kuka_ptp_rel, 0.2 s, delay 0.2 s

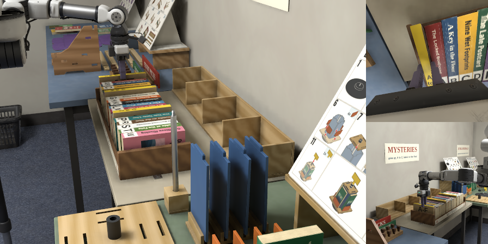R joints -91 102 93 112 80 83 -19, 619 263 124, 0 0 -100, -2 -100 0, 20. Torso joints 620. Base. Camera 355 -1510 630, 25 89 -37, 96 -28 -2

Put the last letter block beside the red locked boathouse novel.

GRIP(34.5)
